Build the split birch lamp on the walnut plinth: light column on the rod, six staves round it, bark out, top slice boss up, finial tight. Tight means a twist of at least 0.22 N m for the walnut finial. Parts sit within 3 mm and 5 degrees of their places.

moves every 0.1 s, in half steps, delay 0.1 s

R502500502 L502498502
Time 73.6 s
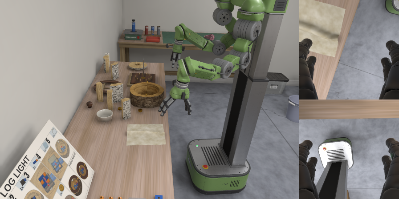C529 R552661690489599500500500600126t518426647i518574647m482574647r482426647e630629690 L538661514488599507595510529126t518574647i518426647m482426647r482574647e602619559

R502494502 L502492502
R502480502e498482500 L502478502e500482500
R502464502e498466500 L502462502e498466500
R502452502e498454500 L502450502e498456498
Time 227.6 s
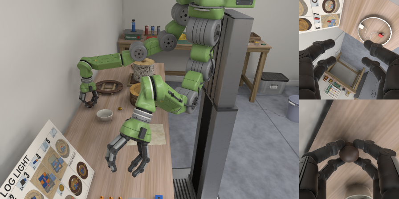C529 R414688574500600500582500558009t520488645i518513645m482513645r482487645e488606585 L486632383468581450585547522051t518533647i518467647m482467647r482533647e542621470

R502474502t498519490i500469482m500469482r500532481
R502454502t497517491i500471484m500472484r500531483
R502432502t497516491r500530483
R505406503t497516492i500472485m500473485r500530484
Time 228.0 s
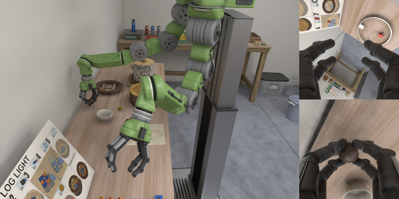C529 R414683574500600500582500558007t521490644i518513644m482511644r482487645e490606585 L486632383468581450585547522051t518533647i518467647m482467647r482533647e542621470

R513388504t498516492i500473485m500474486r500529484
R525378505t498515492i500474486m500475486r500528485
R537378507m500476486
R541388517500498502500i500475487m500476487r500527486
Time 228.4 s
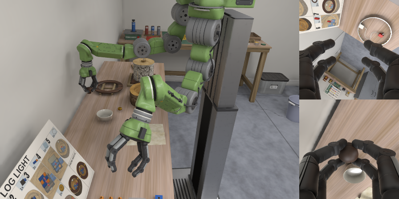C529 R418658575499600500582501558007t520490644i518512644m482511644r482487645e496599586 L486632383468581450585547522051t518533647i518467647m482467647r482533647e542621470

R538404529499496508500
R523428549499496518500e545490522
R506450570500494528500t498514493m500476487e548508528
R495474592505492536500e557526530
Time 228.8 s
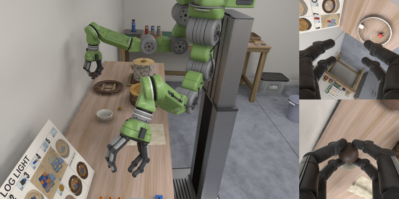C529 R423639582487599499579511560007t521490644i518512644m482511644r482487645e507598591 L486632383468581450585547522051t518533647i518467647m482467647r482533647e542621470

R490492604507492539500r500526486
R491498612512492543500
R498500613518492542500i500476488m500477488
R503502609522492539500
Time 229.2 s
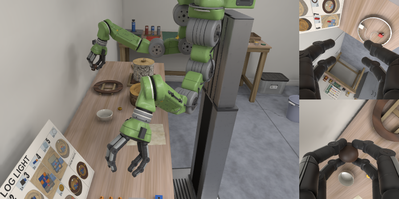C529 R420637605458591503569529566007t521489644i518512644m482511644r482487645e520607597 L486632383468581450585547522051t518533647i518467647m482467647r482533647e542621470

R506500602523494535500
R508502586522496527500
R507502568519498518500
R506500546513500506500
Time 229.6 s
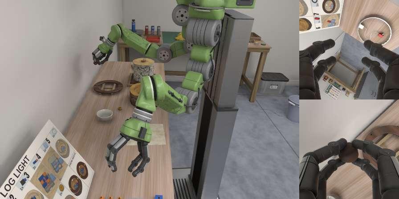C529 R420637623440579513559533573007t521489644i518512644m482511644r482487645e529613599 L487632383468581450585547522051t518533647i518467647m482467647r482533647e542621470

R506500527508500501500
R504500514504500499500
R503500506
hold
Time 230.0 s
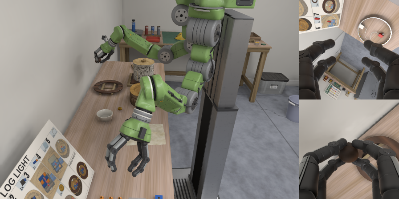C529 R421637630438576518558530576007t521489644i518512644m482511644r482487645e530614599 L486632383468581450585547522051t518533647i518467647m482467647r482533647e542621470

hold
B499500500
B492503500
B480508500
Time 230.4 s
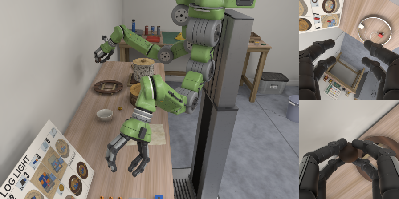C529 R421637630438577518558530576007t521489644i518512644m482511644r482487645e531614599 L487632383469581450585547522051t518533647i518467647m482467647r482533647e543621470

B466513500
B455518501
B448521501
B446521500
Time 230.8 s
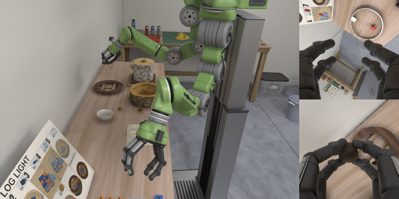C529 R441637625438576517558530576007t521489644i518512644m482511644r482487645e550614593 L506632378468581450585547523051t518533647i518467647m482467647r482533647e562621464

B449519500
B456517500
B468513500
B481507500
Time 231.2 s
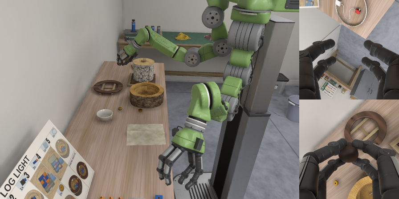C529 R462636618437576518558530576007t521489644i518512644m482511644r482487645e569614588 L527632371468581450585548523051t518533647i518467647m482467647r482533647e581621459

hold
hold
hold
hold
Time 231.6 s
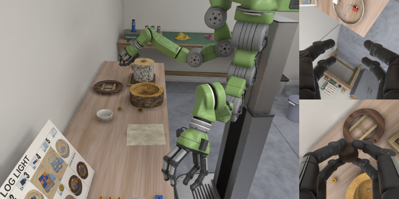C529 R462637619438576518558530576007t521489644i518512644m482511644r482487645e571614588 L527632371468581450585547522051t518533647i518467647m482467647r482533647e582621458

hold
hold
hold
hold
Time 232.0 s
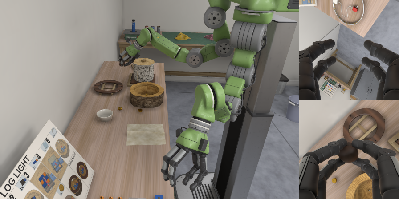C529 R462636618438576518558530576007t521489644i518512644m482511644r482487645e571614588 L528632371468581450585547523051t518533647i518467647m482467647r482533647e583621458

hold
R502502512502500500500
R509500521504500499500 L502498502
R517498538508498497500
